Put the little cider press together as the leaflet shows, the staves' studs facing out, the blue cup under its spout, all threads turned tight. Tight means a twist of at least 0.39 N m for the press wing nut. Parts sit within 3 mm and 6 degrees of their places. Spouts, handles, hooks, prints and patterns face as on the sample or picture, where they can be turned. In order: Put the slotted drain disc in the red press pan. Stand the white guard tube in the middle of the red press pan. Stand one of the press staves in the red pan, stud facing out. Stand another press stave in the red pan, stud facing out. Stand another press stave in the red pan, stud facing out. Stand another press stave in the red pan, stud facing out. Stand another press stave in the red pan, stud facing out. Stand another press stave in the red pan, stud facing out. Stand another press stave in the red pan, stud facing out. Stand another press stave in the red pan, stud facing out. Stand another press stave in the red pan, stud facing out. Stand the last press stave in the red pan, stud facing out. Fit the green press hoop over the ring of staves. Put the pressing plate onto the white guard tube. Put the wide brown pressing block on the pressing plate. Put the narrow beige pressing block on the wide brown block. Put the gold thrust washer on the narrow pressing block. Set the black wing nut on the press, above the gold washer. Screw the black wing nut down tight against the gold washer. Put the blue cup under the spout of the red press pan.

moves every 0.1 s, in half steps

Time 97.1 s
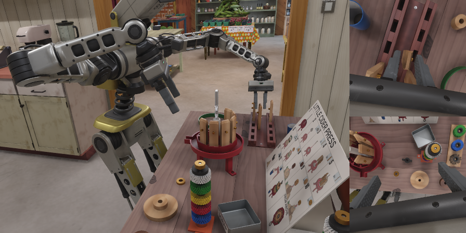C523 R500564427543590499497500400110e407532421 L596625548493591458401500516028e550550618

L500502500
hold
L500500500500500500497
hold
L500500500500500500497
L500498500
L500486500
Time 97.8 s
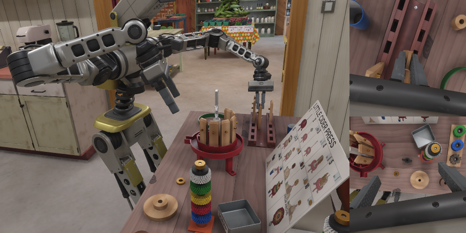C523 R500564427543590499497500400110e407532421 L596625548493591458401500516011e550550618

L499470498
L492450495
L479436490
L447438473500496500500
